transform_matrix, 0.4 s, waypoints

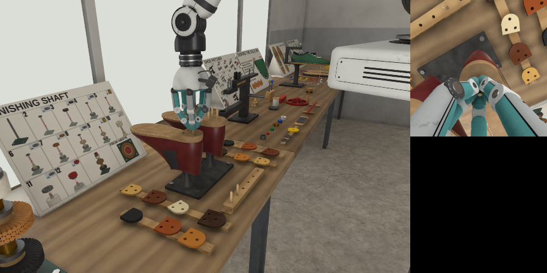R 472 309 208, -7 4 -100, 90 44 -5, 3, tips 0 -7 148, 8 -2 150, 6 9 147, -6 9 149, -9 -1 148. Camera -109 771 464, 70 -61 -37, -66 -75 -1
matrix: -0.434 0.898 -0.072 0.472 0.899 0.437 0.038 0.309 0.066 -0.048 -0.997 0.208; gripper: 0.003; thumb: 0.000 -0.007 0.148; index: 0.008 -0.002 0.150; middle: 0.006 0.009 0.147; ring: -0.006 0.009 0.149; little: -0.009 -0.001 0.148

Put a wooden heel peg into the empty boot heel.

matrix: -0.433 0.898 -0.073 0.471 0.899 0.436 0.037 0.309 0.065 -0.049 -0.997 0.207; thumb: 0.000 -0.008 0.148; index: 0.009 -0.002 0.150; middle: 0.006 0.009 0.148
